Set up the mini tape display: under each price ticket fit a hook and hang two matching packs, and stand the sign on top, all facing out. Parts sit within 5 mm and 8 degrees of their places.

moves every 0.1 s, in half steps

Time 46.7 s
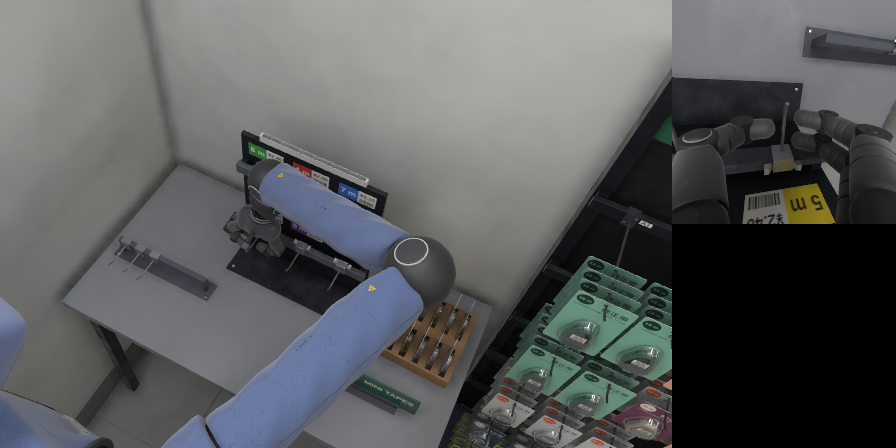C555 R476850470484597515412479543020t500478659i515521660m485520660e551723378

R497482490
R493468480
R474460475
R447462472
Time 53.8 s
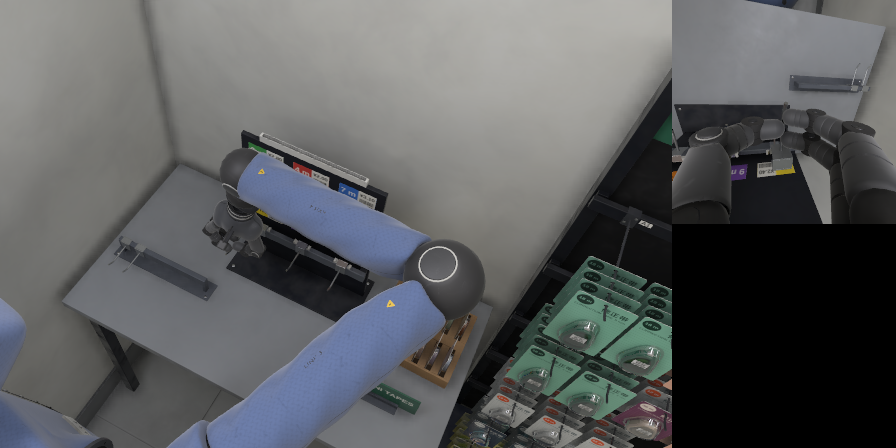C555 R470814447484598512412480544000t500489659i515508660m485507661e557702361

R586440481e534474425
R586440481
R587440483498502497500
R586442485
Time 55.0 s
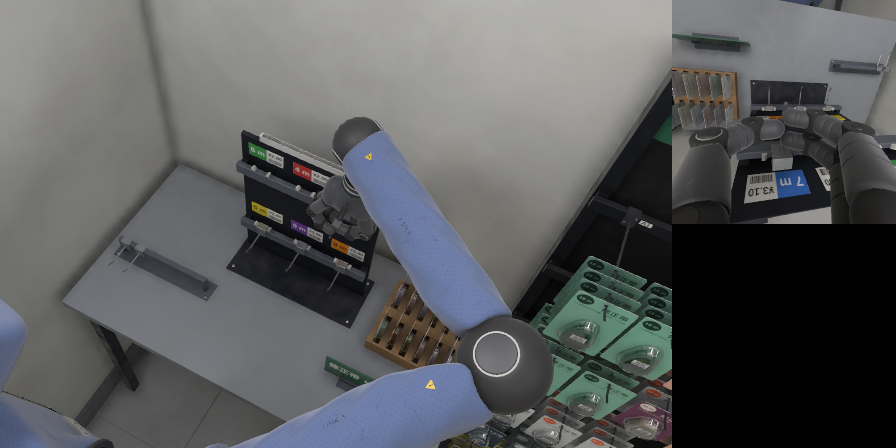C555 R525783440485598511412482544000t500489659i515507660m485507661e566686325

R511512514
R503506508
R498500501
hold
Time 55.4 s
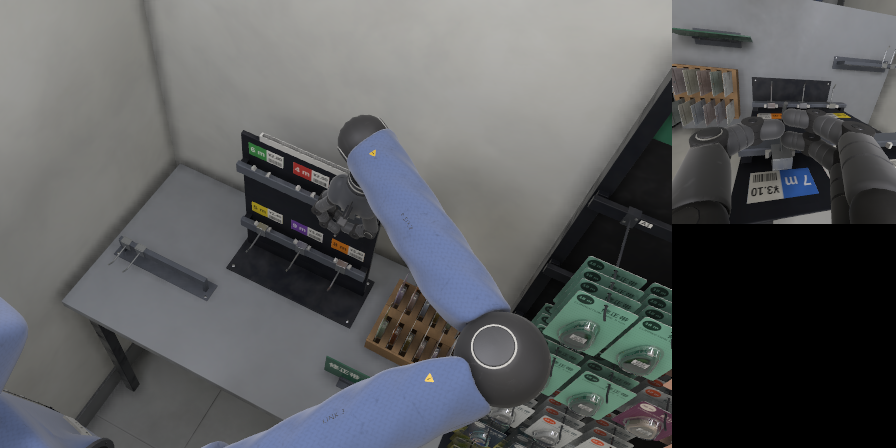C555 R527785442486598510412483544000t500489659i515507660m485507661e566687326

hold
R496498501
hold
hold
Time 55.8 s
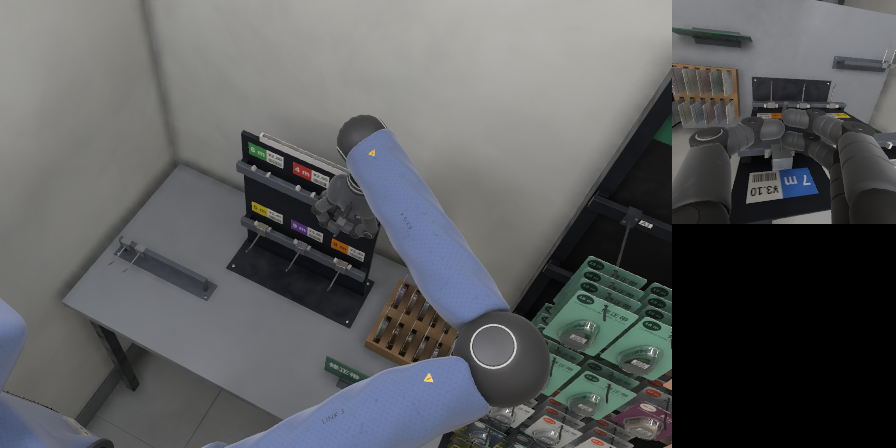C555 R527785442486598510412483544000t500489659i515507660m485507661e566687327

hold
hold
hold
R496496498
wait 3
R497502502501500502500
R499506506504500505500
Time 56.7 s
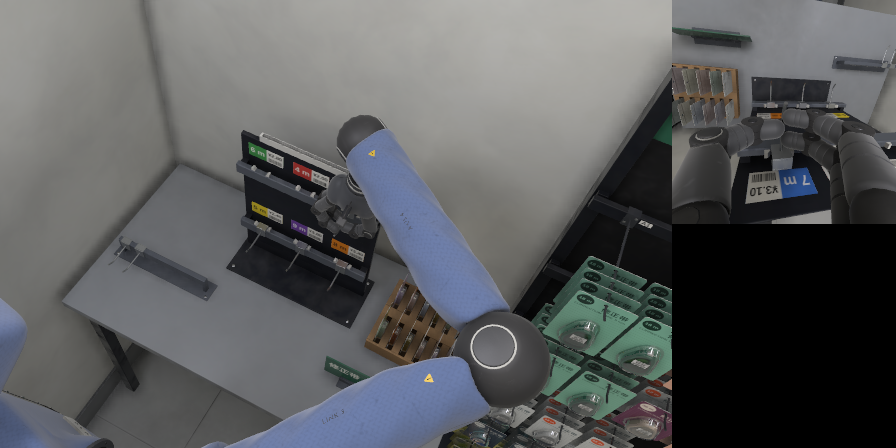C555 R527785442485598511412482544000t500489659i515507660m485507661e566687327

R502510509502500506500
R502510509501500504500
R500510510
R499510506
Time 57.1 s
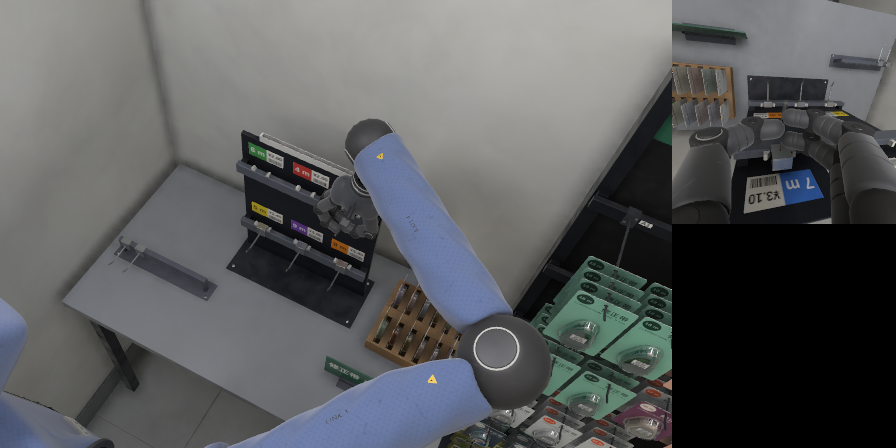C555 R527788444482598511413479544000t500489659i515507660m485507661e568690327

R498512501
R498516501
R497518500
R497514500t500508495i500494496m500493496e504508499
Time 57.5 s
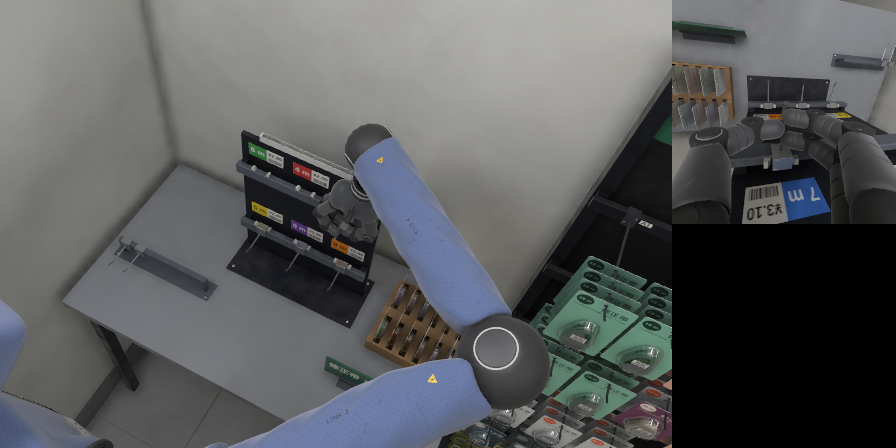C555 R527792444482598512413479544000t500489659i515507660m485507661e569692328

R496506498t500503499i500498499m500497499e503504498
Rt500499500i500501500m500501500e503504498
Rt500498500i500502500m500502500
R497498500t500496500i500504500m500504500
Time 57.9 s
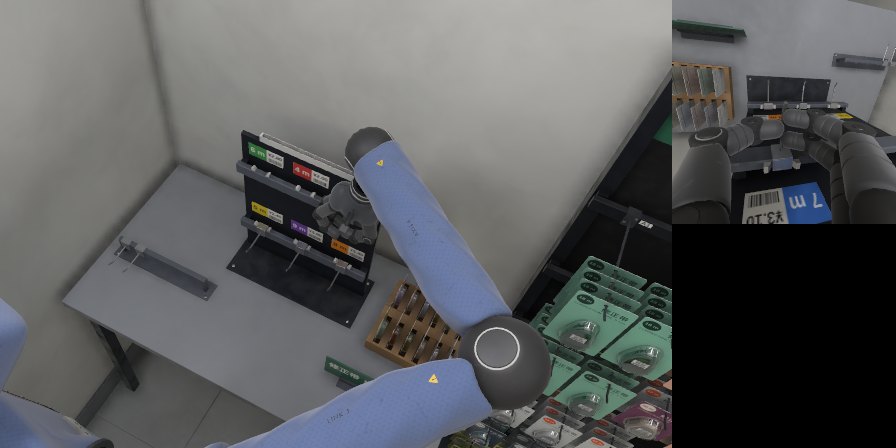C555 R527793444482598512413479544000t500488659i515508660m485508661e569692328

Rt500495500i500505500m500505500
Rt500491500i500511500m500511500
hold
hold
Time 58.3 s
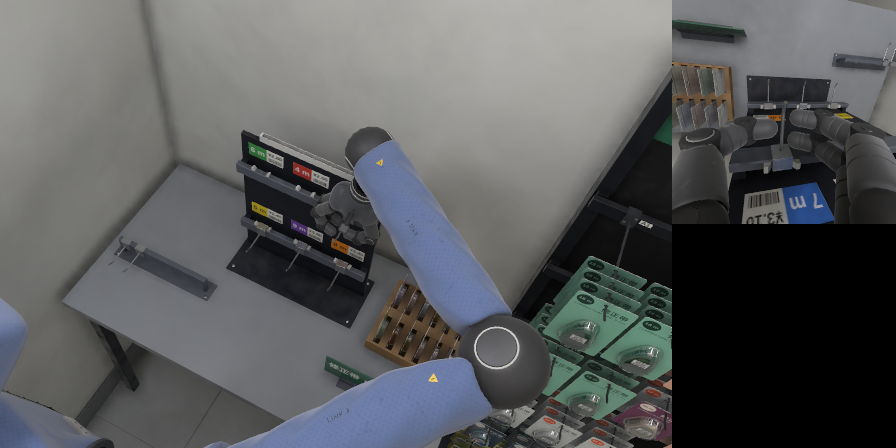C555 R527793444482598512413479544016t500480659i515518660m485517661e569692328

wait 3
Rt500501500
hold
hold
R497482490
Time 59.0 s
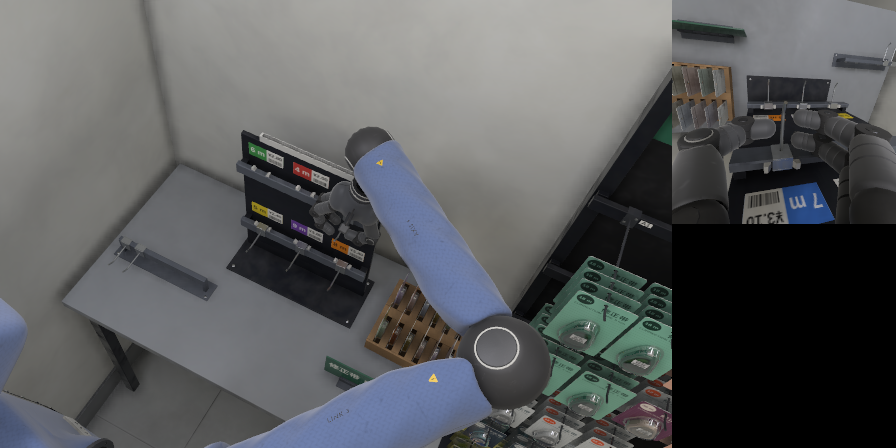C555 R527793444482598512413479544019t500479659i515520660m485520661e569692328

R492468483
R472458483
R447460489e491482502
R420482503500500500500e487486522
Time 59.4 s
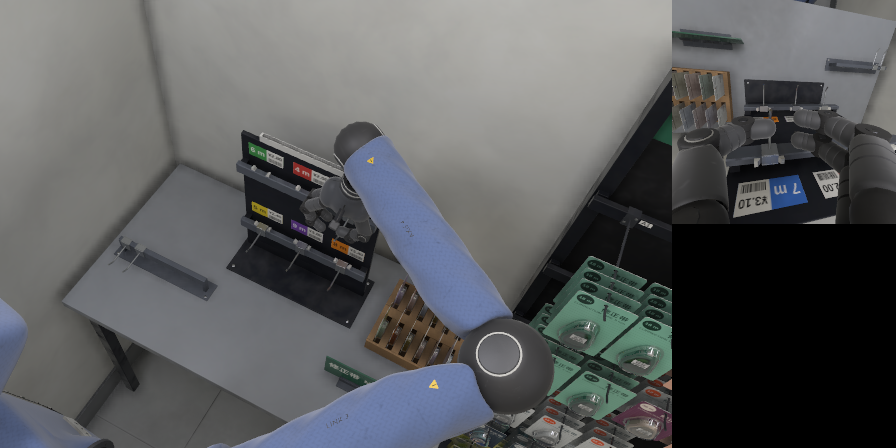C555 R520785441482598512413479544019t500479659i515520660m485520661e568689326

R401508511e485496541
R398526516e485508551
R399534518e485514556
R403544517e484518559
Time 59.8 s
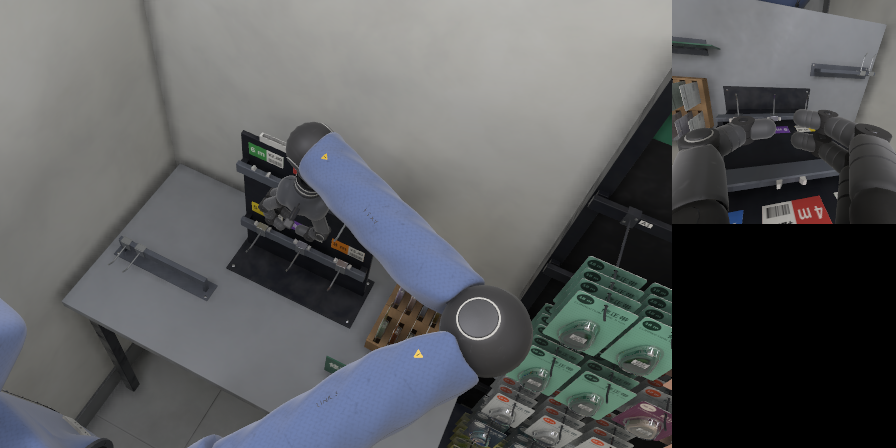C555 R501791445483598512413479544019t500479659i515520660m485520661e563688337

R406546518e483518560
R406548518e482522563
R406550518e479528568
R409552518e476528568
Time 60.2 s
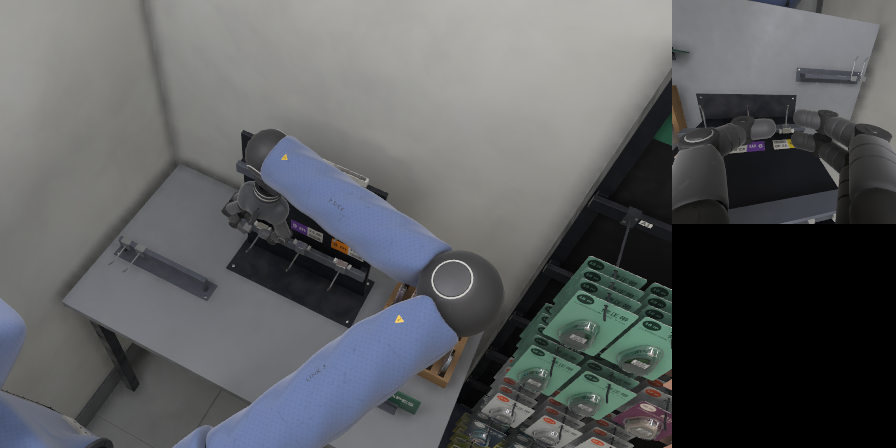C555 R478803449482598512413479544019t500479659i515520660m485520661e557692352

R409554518e473528568
R412552519503500500500e470530567
R410556517e465534571
R413556517e463534570
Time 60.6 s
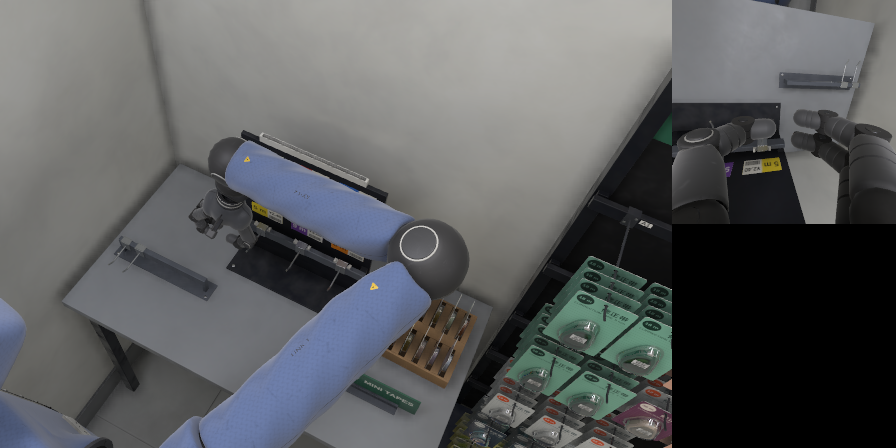C555 R458816454482598512413479544019t500479659i515520660m485520661e549697369

R412556519e458538571
R414556519e457542569
R413558517e454544569
R413556517e447538567
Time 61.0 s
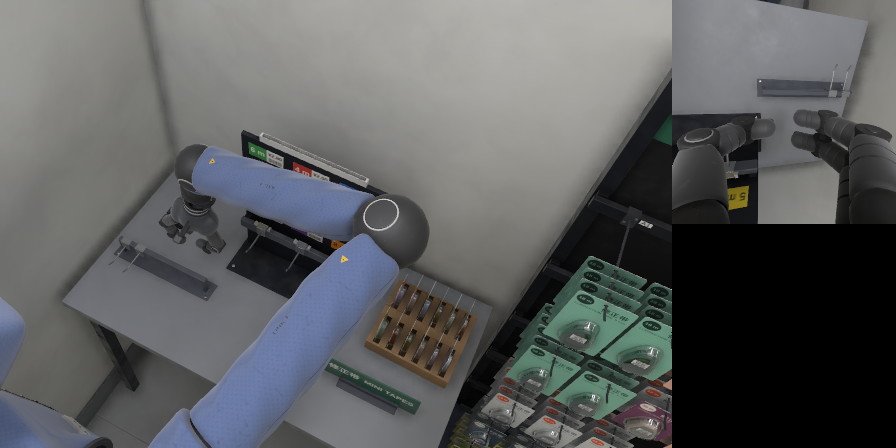C555 R439829458482598512413479544019t500479659i515520660m485520661e538705385

R413558517e446542565
R415558516503500500500e444546562
R415558516e444550559
R415558516e439550558
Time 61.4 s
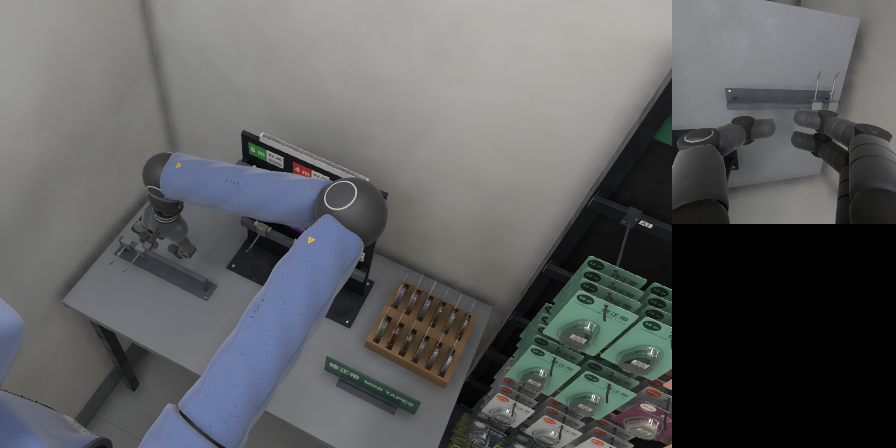C555 R420843462482598513413478544019t500479659i515520660m485520661e524714400

R412560516e433550557
R414560515e432552553
R415556513e433550547
R424552512e440550540
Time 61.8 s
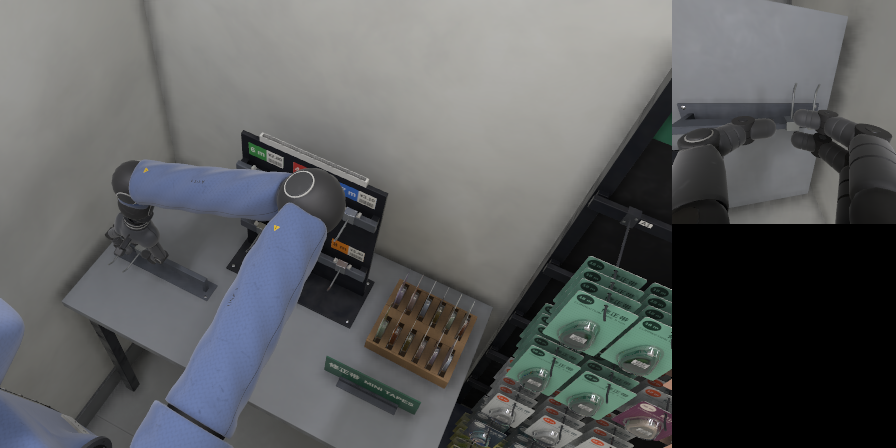C555 R401856465482598512413478544019t500479659i515520660m485520661e508724412

R437550509e447544532
R464540505
R484532502
R497520500
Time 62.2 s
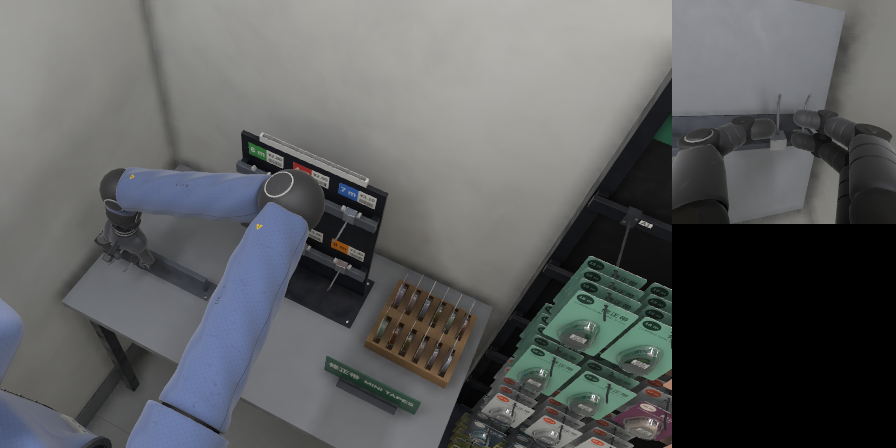C555 R394865467482597513413478544019t500479659i515520660m485520661e500732417

R499512498
hold
R499500498
hold
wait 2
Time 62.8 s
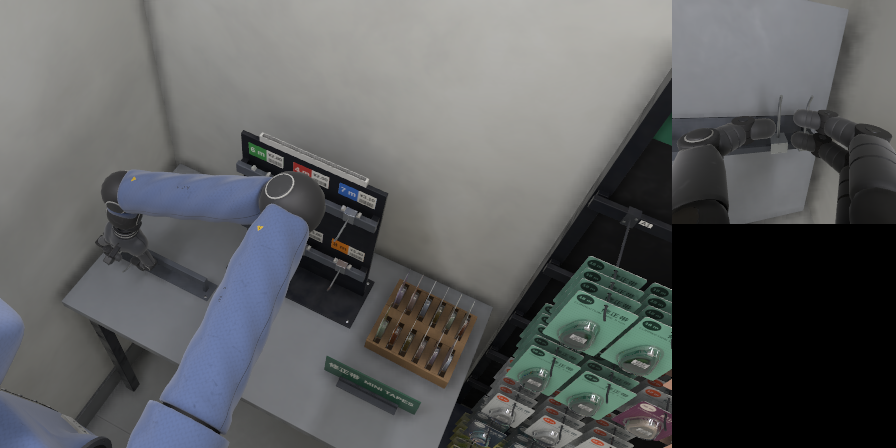C555 R395866466482597513413478544019t500479659i515520660m485520661e500733417

hold
hold
R500500500
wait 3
R497508500
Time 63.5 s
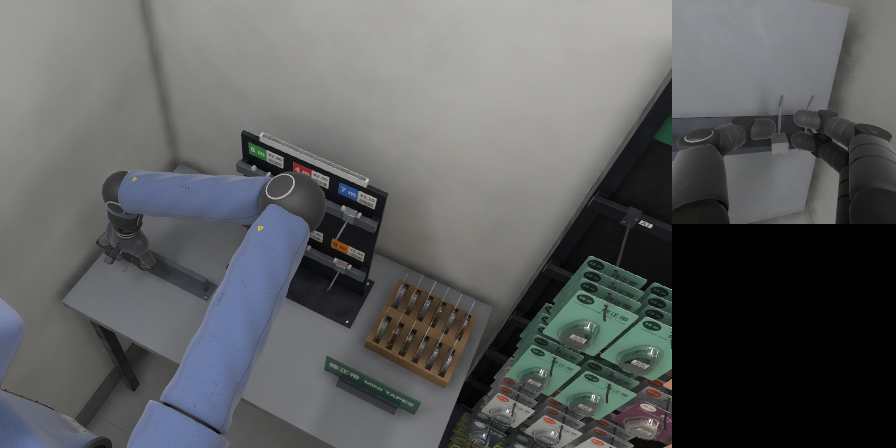C555 R395866467482597513413478544019t500479659i515520660m485520661e500733417

R499520498
R499526498503498500500
R497526500
R496524498500500500500
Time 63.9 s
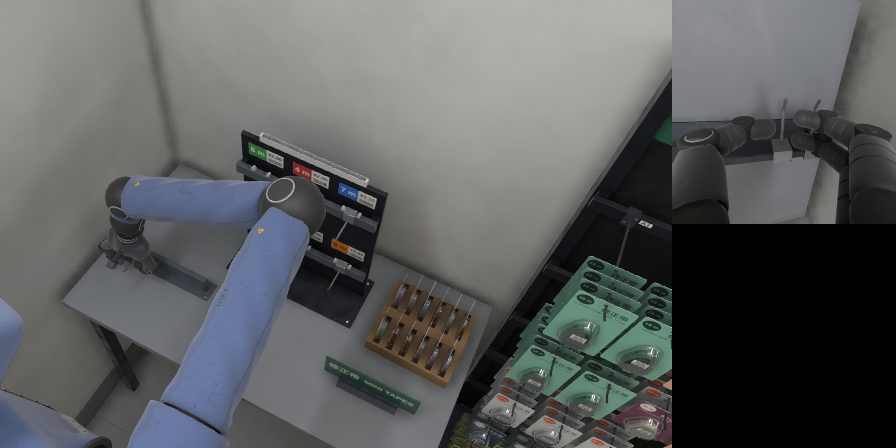C555 R395872467481597514413477543019t500479659i515520660m485520661e500738418

R496518498
R499508498
hold
hold
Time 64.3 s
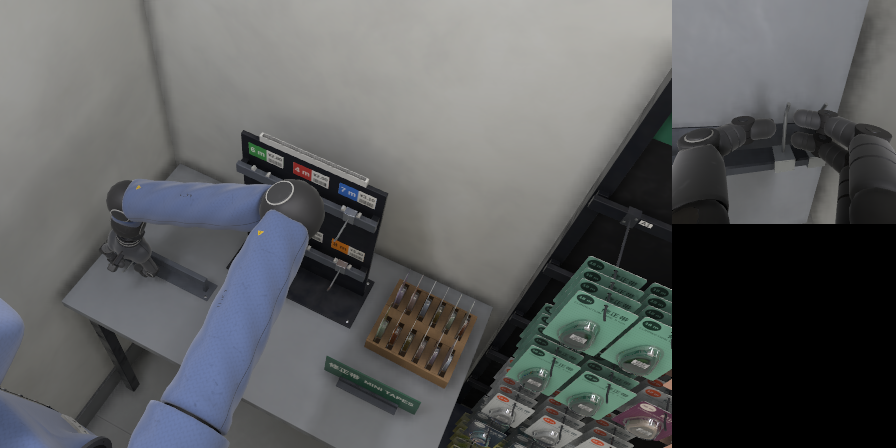C555 R395874466481597514413477544019t500479659i515520660m485520661e500740418

Rt500504500i500495500m500495500
Rt500505500m500494500
Ri500494500
Rt500504500i500494500m500494500
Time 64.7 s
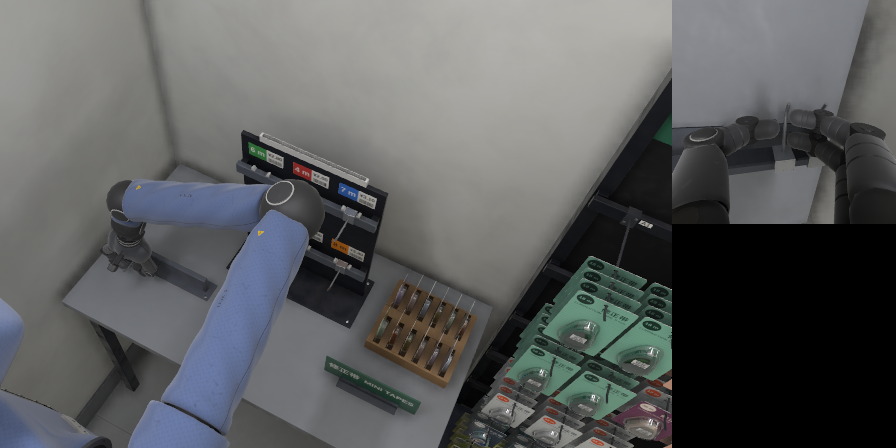C555 R395874466481597514413477544009t500483659i515515661m485514661e500740418

Rt500503500i500494500m500494500
Rt500504499i500494499m500494499
Rt500504499i500495499m500499499
Rt500504500i500500499
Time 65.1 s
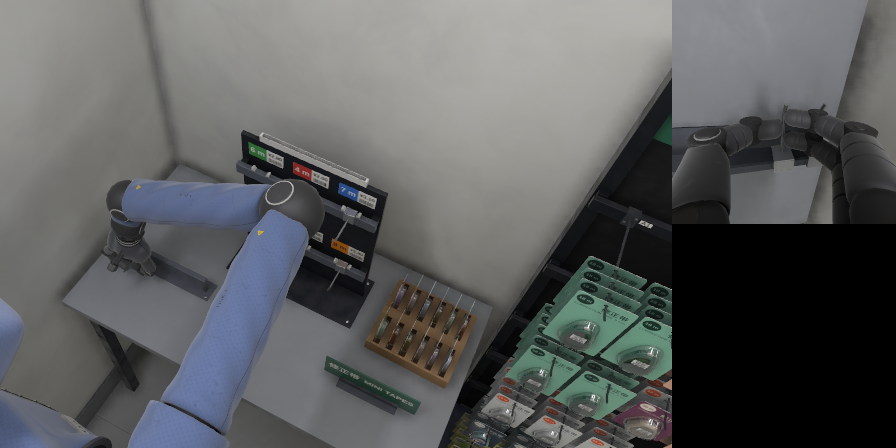C555 R395874466481597514413477544000t500487659i515510660m485510661e500740418

Rt500499500i500499500m500499499
Rt500502498i500496498m500495498
Rt500506495i500492496m500491496
Rt500509494i500491495m500490495
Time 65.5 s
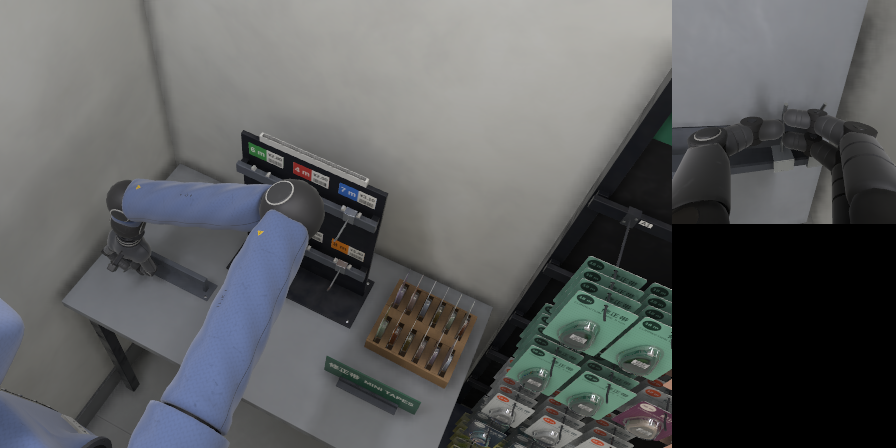C555 R395874466481597514413477544000t500489657i515508659m485508659e500740418

Rt500508495m500492496
Rt500505498i500494498m500495498
R499498498t500503499i500497499m500497499e500498500
R499494498t500501500i500499500m500499500e502492499
R499486498
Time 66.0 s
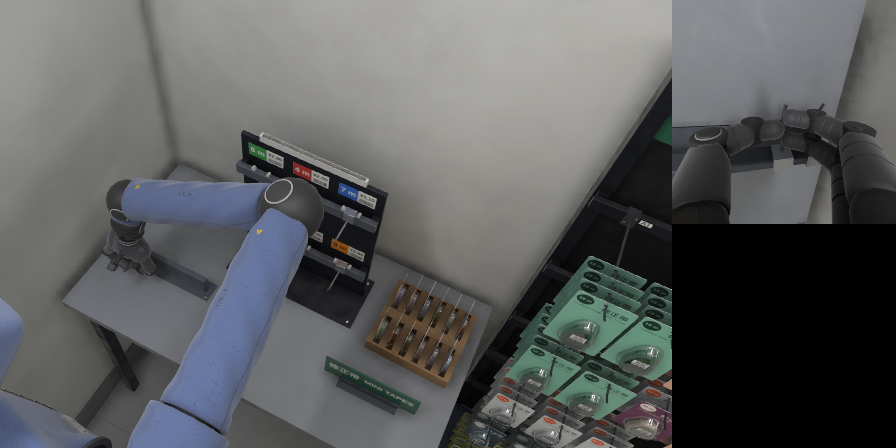C555 R395874466481597514413477544000t500489658i515508659m485508660e500738418

R499474498
R499464498t500503498i500497499m500497499
R500458500i500496499
R513446498t500504498m500496499
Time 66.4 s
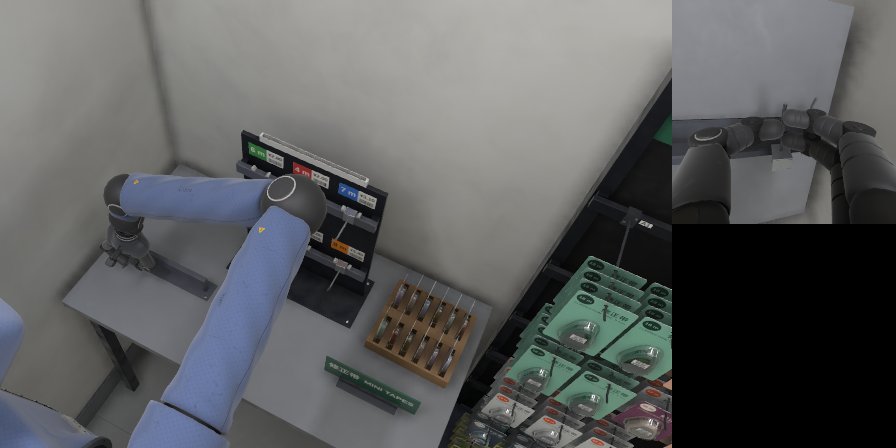C555 R395867466481597514413477544000t500489658i515507660m485508660e501734417

R534434495t500505497i500496498e532454479
R556426491t500506497i500495498m500495498e552444466
R569424489t500507496i500495497e559444459
R576426485499500498500i500494497m500495497
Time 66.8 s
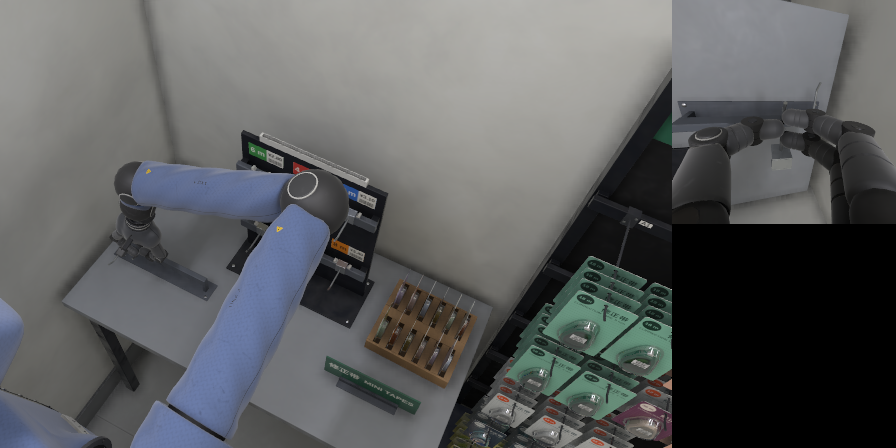C555 R407852465481597514413477544000t500489659i515507660m485507660e511722410

R576428485
R575430487t500508495i500493496m500494497
R576428485496500498500e557448445
R575430484e551448445
